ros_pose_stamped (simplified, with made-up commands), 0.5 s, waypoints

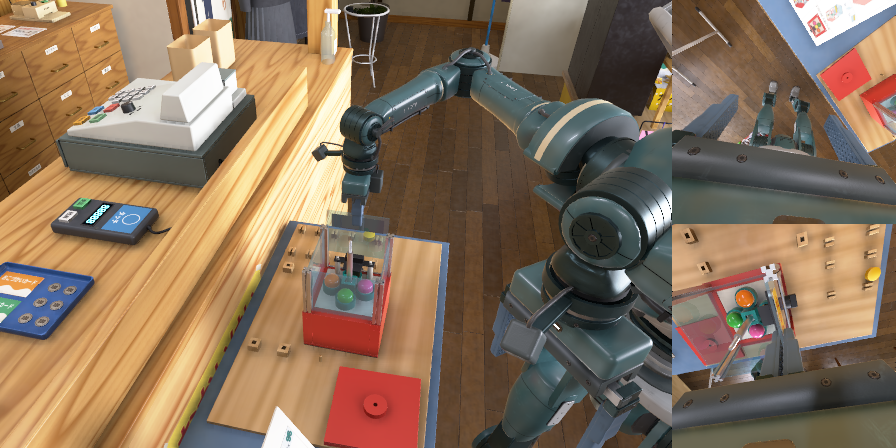R 320 -459 252, 0 0 -100, -61 -79 0, 2. L 406 94 448, 0 0 -100, 0 -100 0, 110. Base. Camera 717 275 876, -34 -72 -61, -91 42 1
right_pose: {position: {x: 0.3201, y: -0.4591, z: 0.2518}, orientation: {x: -0.946, y: 0.324, z: 0.001, w: 0.001}}
right_gripper: {position: 0.0019}
left_pose: {position: {x: 0.4058, y: 0.0939, z: 0.4484}, orientation: {x: 1.000, y: 0.001, z: 0.000, w: 0.000}}
left_gripper: {position: 0.1100}
base: {forward: 0.0000, left: 0.0000, turn_left: 0.000}

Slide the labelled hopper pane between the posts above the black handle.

right_pose: {position: {x: 0.3207, y: -0.4587, z: 0.2071}, orientation: {x: -0.946, y: 0.324, z: 0.000, w: 0.001}}
right_gripper: {position: 0.0000}
left_pose: {position: {x: 0.4058, y: 0.0940, z: 0.4483}, orientation: {x: 1.000, y: 0.001, z: 0.000, w: 0.000}}
base: {forward: 0.0000, left: -0.0001, turn_left: 0.000}
